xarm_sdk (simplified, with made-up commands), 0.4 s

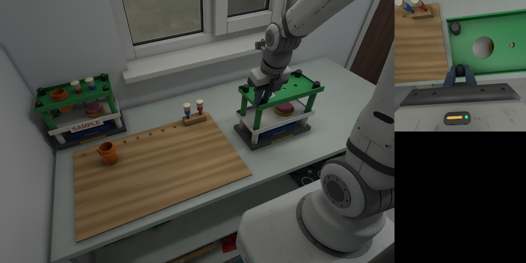R 434 -30 212, 18 0 -98, -1 -100 -1, 21. Base. Camera -70 375 674, 68 -25 -69, -38 -92 -5
arm.set_servo_cartesian([433.6, -30.2, 212.3, -179.6, -10.6, -0.9])
arm.set_gripper_position(163)
base.move(0.0, 0.0, 0.0)

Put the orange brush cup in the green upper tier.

arm.set_servo_cartesian([433.7, -30.3, 213.5, -180.1, -10.4, -0.8])
arm.set_gripper_position(245)
base.move(-0.1, 0.0, 0.0)
